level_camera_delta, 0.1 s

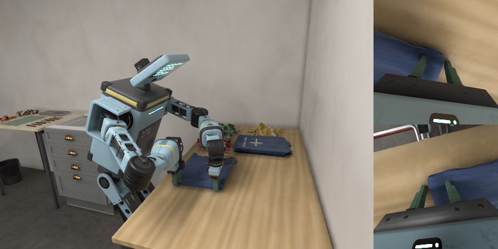R -77 610 1049, 4 100 9, 33 -9 94, 47. L 116 609 985, 4 100 9, -32 9 -94, 46. Base. Camera 1448, -1 29 96, 100 5 0

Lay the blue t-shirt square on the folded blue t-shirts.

R500501500500500500491 L500501500499500501491
